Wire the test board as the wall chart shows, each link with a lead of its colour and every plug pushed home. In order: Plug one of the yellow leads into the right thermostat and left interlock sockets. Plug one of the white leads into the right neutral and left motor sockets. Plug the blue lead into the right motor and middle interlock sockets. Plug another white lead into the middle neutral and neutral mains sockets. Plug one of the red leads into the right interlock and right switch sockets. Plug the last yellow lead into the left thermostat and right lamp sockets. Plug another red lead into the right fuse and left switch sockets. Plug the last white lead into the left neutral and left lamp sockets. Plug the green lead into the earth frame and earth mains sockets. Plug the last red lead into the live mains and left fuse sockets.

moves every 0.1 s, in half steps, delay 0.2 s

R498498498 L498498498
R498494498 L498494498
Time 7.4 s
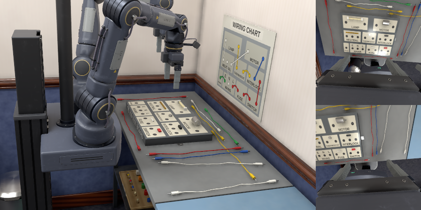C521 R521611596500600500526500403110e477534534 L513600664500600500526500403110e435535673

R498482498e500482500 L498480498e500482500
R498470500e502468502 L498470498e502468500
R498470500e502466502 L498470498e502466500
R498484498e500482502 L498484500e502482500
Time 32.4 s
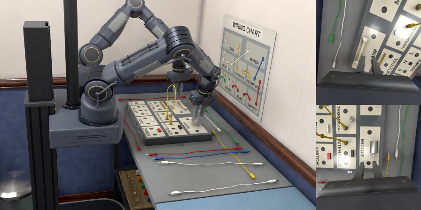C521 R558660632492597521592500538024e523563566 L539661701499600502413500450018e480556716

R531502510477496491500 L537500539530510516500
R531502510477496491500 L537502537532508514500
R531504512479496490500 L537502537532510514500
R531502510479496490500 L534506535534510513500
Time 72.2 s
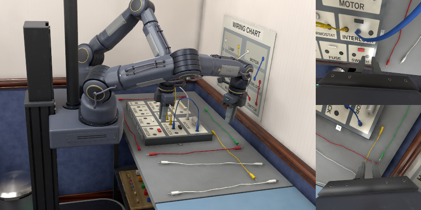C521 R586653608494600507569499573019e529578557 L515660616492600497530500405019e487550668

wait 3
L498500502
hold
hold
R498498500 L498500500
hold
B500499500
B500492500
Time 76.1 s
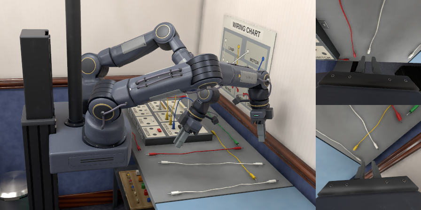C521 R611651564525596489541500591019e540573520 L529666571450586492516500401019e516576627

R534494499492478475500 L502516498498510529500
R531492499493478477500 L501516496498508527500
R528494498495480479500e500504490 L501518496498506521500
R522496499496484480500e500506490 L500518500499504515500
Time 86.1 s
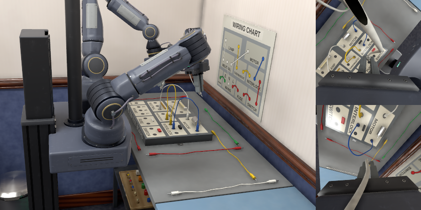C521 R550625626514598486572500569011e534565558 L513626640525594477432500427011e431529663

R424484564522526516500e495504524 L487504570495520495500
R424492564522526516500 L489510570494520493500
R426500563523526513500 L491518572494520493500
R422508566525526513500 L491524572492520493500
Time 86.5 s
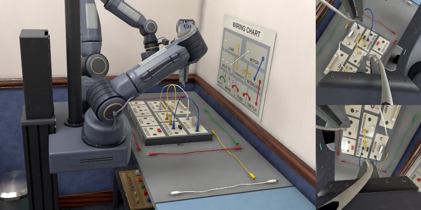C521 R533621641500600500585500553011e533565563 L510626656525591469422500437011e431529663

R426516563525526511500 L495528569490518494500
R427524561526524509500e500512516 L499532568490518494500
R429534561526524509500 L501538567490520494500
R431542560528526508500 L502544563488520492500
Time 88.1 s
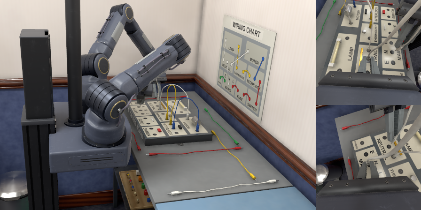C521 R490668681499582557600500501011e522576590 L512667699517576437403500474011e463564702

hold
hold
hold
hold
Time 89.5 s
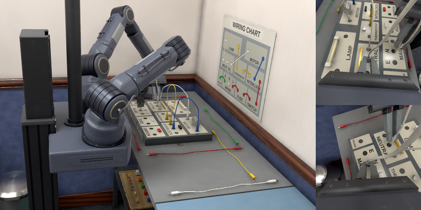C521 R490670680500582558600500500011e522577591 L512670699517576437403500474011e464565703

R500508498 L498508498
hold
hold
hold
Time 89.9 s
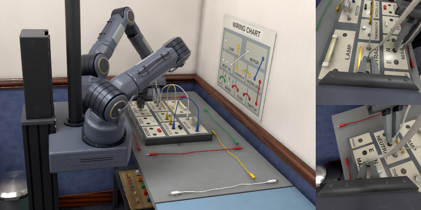C521 R491671681500581558600500500011e523578591 L512671699517575437403500474011e464566703

R500510498 L500510498
R500518498 L500518498
R500522498 L500520498
R500526498 L498526498
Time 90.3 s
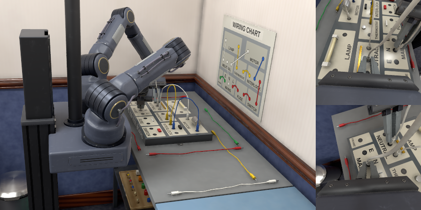C521 R491672681500581558600500500010e523579592 L512672699517575436403500474011e464568704

R500530498 L500528498
R500524498 L500524498
R500526498 L500526498
hold
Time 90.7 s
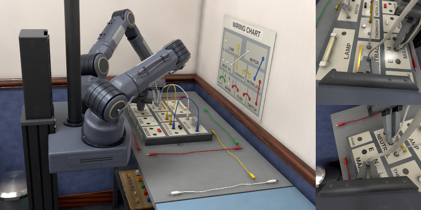C521 R491674681500580560600500500010e523581592 L512674699517574435403500474011e465570705

hold
R500512498498500500500 L498512498502500502500
R500500498500502500510 L498502498502500500510
R500498498500502500508 L498498498502500500508
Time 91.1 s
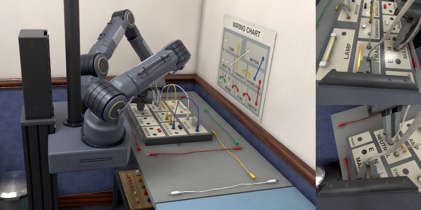C521 R491674681500580560600499500010e523581592 L512674699518574435403500474011e464570705

hold
hold
hold
L499498496
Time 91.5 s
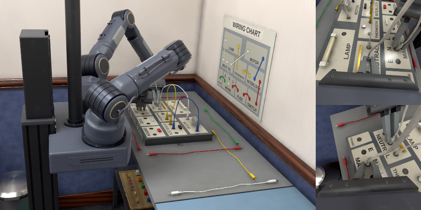C521 R491674681501580560600500500020e523581592 L512674699518574435403500474019e464569705

R497496495 L498496498
R499482484 L494484511
R498464472 L491466526
R499444457 L487448542
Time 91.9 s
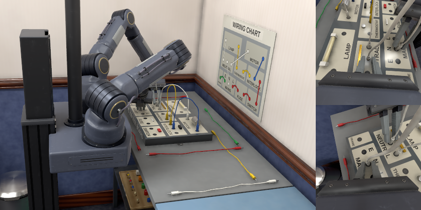C521 R491673680501580560600500500018e524579590 L511673699518574435403501474019e463568704

R499430447 L485436551
R501420438498498500500 L488432550502498500500
R501416438494494499500e501432428 L495436540504496501500
R507412441489488498500e506444423 L505434523509492502500
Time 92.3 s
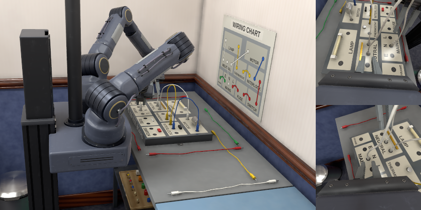C521 R491660671501580560600499500018e525566579 L509662709518574436403501474019e460564703

R513416446483482498500e515468427 L517436504513488503500
R518424453477478499500 L526438488516484507500
R522434460473474498500 L530444477518482508500
R526444468472472496500 L526450470518482508500
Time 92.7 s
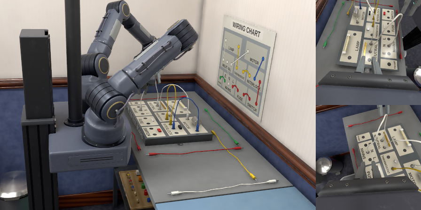C521 R493642659497585552600498510018e527558563 L511648713520580443406501467019e458554696

R528454469474472495500 L520458463518482506500
R534460468476472493500 L517460457518482506500
R538466467476472491500 L512464454516482509500
R546470465476472491500 L510466451514482509500
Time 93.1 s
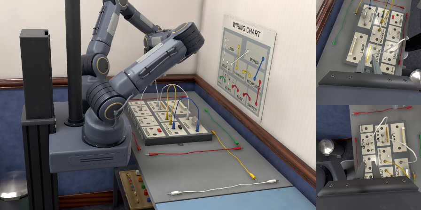C521 R499630652491594533595499530018e530559560 L517638706523588458411501454019e454543685

R549476463477474489500 L503470448514482509500
R555482459479474486500e504506499 L496474444515482511500
R558484458479472486500 L493476442515482511500
R562488458481472486500 L489480441513484512500
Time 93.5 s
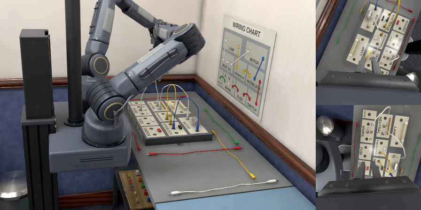C521 R510624644493599513587499549018e530560560 L519631696521593471418501442019e448535675

R562492458480474484500 L485482440512484510500
R566496457482474482500 L482484436513482512500
R568500456482472482500 L480488435511482512500
R570504456484472481500 L478492435511482512500
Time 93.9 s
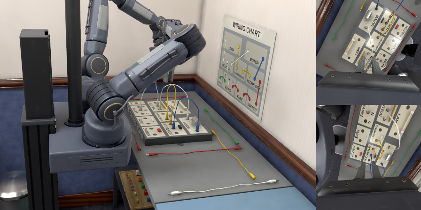C521 R524622635503600498575499567018e530560558 L516627683516597484426501432019e441531668

R569508458486472481500e509504484 L478494435511480512500
R567510459486472481500 L475496434509480512500
R567514461485472479500 L475498434509482514500
R566518463487472478500 L474502436509482514500
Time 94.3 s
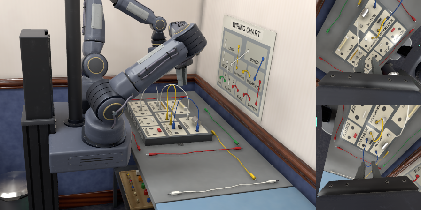C521 R539624626519598488558499581018e532560555 L511625669509599494437501423019e437530665

R564520465489472478500 L474506436509480514500
R564522465491472477500 L474510436507480515500
R563526468493472477500e510506471 L476512438507482515500
R559530471493472477500e510510471 L478516439507482515500
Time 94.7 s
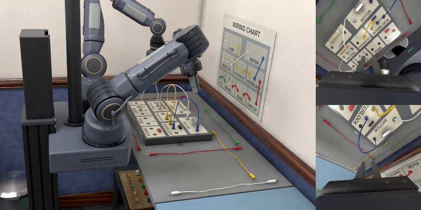C521 R554628618537592485539500592018e533560550 L506626655498600502448501414019e440530664

R555532471495472477500e508508472 L480520439507480515500
R553532472497474476500e508506470 L481526441505480515500
R553534472496472474500e510510469 L483530440505482515500
R552540474498472474500 L484534438503480516500
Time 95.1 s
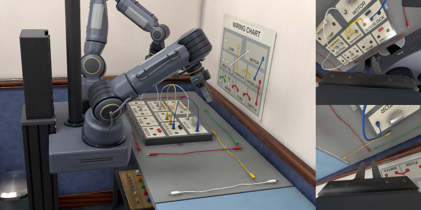C521 R567635612555583490519499598018e535561543 L502630642487599507461501408019e450530663

R548546475499472476500 L486536437503480516500
R544554476501472475500 L488544437504480518500
R542564478503472475500 L489552433504478520500
R537578482503474477500e532560477 L493556430502476520500
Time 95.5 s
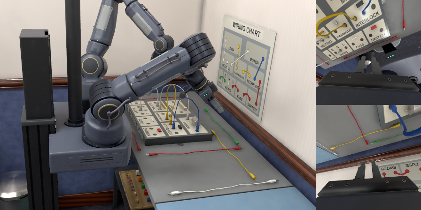C521 R579644607571571502498500600018e537565537 L498638629474596507475500403019e467533658

R530588485502478481500e537576482 L492558428502476520500
R518586490501486487500e531576493 L492554436502480518500
R511578494502492491500e525570503 L493544448499482515500
R504562499e519556504 L495528466498488509500
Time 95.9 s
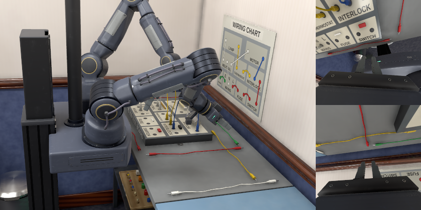C521 R587663603579560516480500598018e544579533 L497651614458591504492501400019e487541649

R500542500 L496514482499494504500
R498522500 L496506493
hold
hold
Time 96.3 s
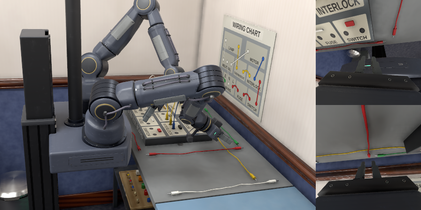C521 R588675602580557519477499597018e547588534 L496657607452588501500500400019e493545646

hold
R498498500500498500500
hold
L498500502
hold
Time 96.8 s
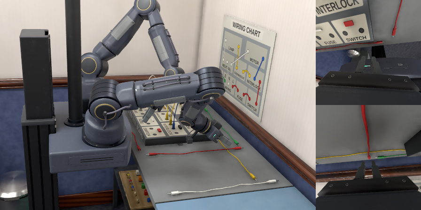C521 R588675602580557519477499597018e547588534 L496657607452588500500500400019e493545646

hold
hold
R520504506
R540510514500502498500
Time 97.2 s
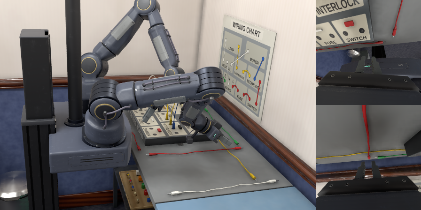C521 R588675602580557519477499597018e547588534 L496657608452588500500500400019e493545646

R547512516
R544510515498500500500
R531516510e504522509
R513522503
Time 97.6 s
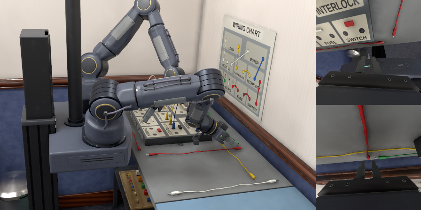C521 R598678605580557518478500597018e548591538 L496657608452588500500500400019e493545646

R502520500
R498516500
R498510500
R498506500
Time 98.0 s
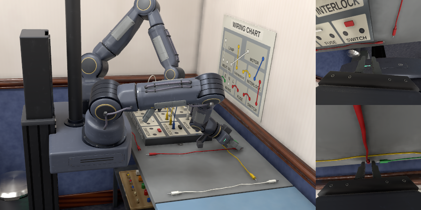C521 R599683606580557518478500597018e548595538 L496657608452588500500500400019e493545646

hold
hold
R498504500500500500482
hold
hold
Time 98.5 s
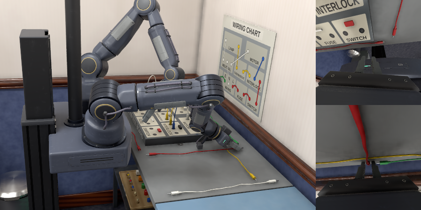C521 R599683606580557518478500597018e548596538 L496657607452588500500500400019e493545646

hold
R500504498
hold
R499502496
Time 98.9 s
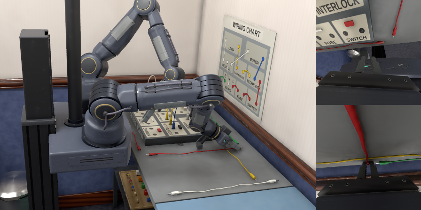C521 R599683606580557519477500597011e548596539 L496657608452588500500500400019e493545646

R499488496499500504500 L499498494500498502500
R497472497498500509500 L499496488499496504500
R494464499496500517500 L500494482499496506500
R489468498493500526500e487446497 L502496479499494506500
R487472497492502530500e487452497 L502496479499494506500
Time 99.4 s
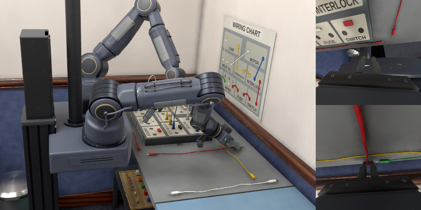C521 R599680606577561518477500597010e547589538 L497657606450587499501500400019e494546645

R485474497493500532500 L500496482501496506500
R485476499493500532500 L502496481501496506500
R487478497493500534500 L502496481499496506500
R485478497491500535500 L502496483499494504500
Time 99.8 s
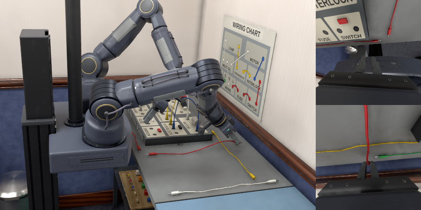C521 R597674605562577514478500597010e544579537 L497656601446584498505501400019e497548643

R485476497491500535500 L503496485499494504500
R483478498493500534500 L504496483499496506500
R483478496493500534500 L506496482500496508500
R482478494491500533500 L504496481500494508500
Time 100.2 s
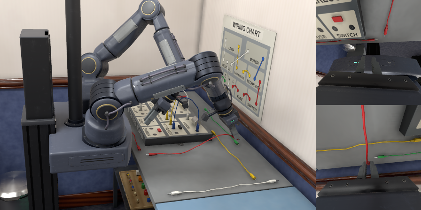C521 R594669604540591509478500598010e543577536 L498655598442582495509500400019e499550642

R483478496491500533500 L503496477497494507500
R483476496493500534500 L500498471497494507500
R482476494493500534500 L497498466498492509500
R486474493491500533500 L500500463498492509500
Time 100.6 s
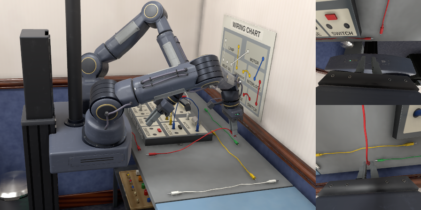C521 R591664603515599503478500598010e545581538 L500654593438578492513500401019e502553640

R489474494491500533500 L508502461498492511500
R492476493494500528500 L538506477497492515500
R497484495496500519500 L569512495497492515500
R502490500497500513500 L574534508497494513500
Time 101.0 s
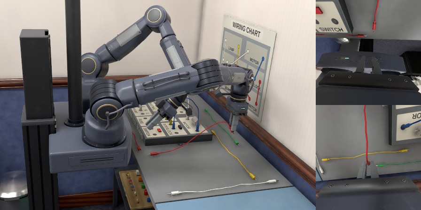C521 R588659602490599498478500597010e546585544 L501655585432573487519500402019e507559636

R504498507497500507500 L560558513498496509500
R502502510499500504500 L536570513499498504500
R500502508498500502500 L516570509
R499502506 L505558503500500500500
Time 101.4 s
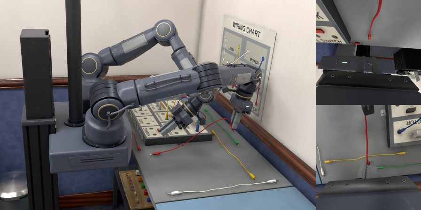C521 R589658602481598496478500597010e546589549 L516664586427566483523500403019e516575635

L500538500
R498500500 L498520500
hold
hold
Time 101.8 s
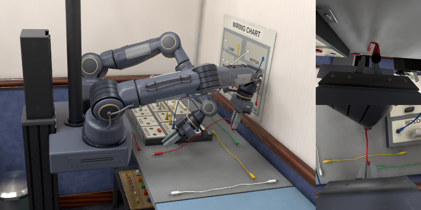C521 R590658604480598495477500597010e546590551 L518675587426565483523500403019e519582634

R498498500
L496500499
L478512495500496498500
L461522490500494498500
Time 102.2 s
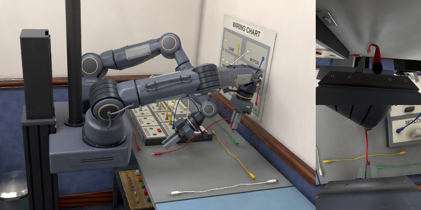C521 R590658604480598495478500597010e546590551 L518675587426565483523500403019e519582634

L468526493
L483526498
L492522500
L496518499
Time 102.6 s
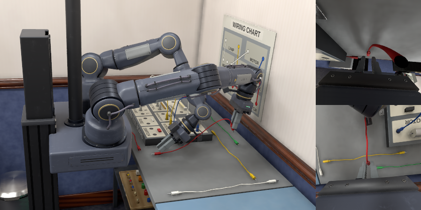C521 R590658604480598495478500597010e546590551 L512680585427566481525500403019e519583634

L498510500
L498506500
L498506500500500500481
hold
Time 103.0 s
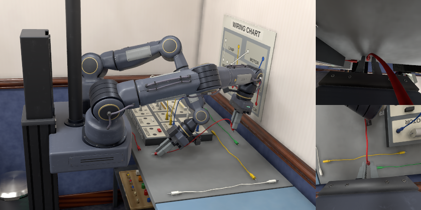C521 R590658604480598495478500597010e546590551 L511683585427566481525500403019e520585633

hold
hold
hold
L498506500
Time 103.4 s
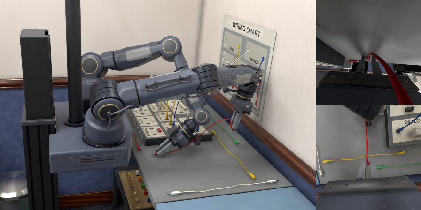C521 R590658604480598495478500597010e546590551 L511683585427565481525500403016e520585633

hold
hold
R496496501500502502500 L498496500
R492492502500504502500 L498476500
R482484504498510502500 L493448495501502496500
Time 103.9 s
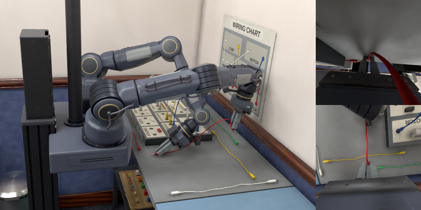C521 R590658604480598496478500598010e546590551 L512683585427565481525500403010e520585633

R468474505499518504500 L487428488502508491500
R461466509499524506500 L480422484503514487500
R457464509499528506500e498482480 L472428477504520481500
R457466511499526506500 L470442476503524477500
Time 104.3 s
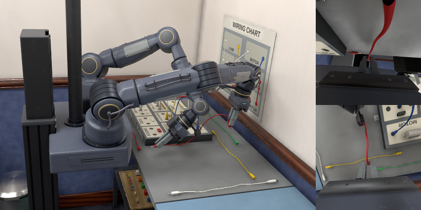C521 R584653605476597498491500600010e546586549 L509669583430570486520500402010e514571632

R463468508499524506500 L472456477503526477500
R465470510501522506500 L475464481501526475500
R467472509501522506500 L477470487498526474500
R467472509501522506500 L482474494499526476500
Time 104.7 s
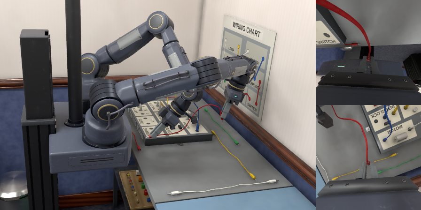C521 R576646607472596502509500600010e544581544 L504659578443582499501500400010e505557626

R468472511501520506500 L488476501499526476500
R468472511501520506500 L492478508497526476500
R468472511501522506500 L495480515495526477500
R468472511501524506500 L501480524495526477500
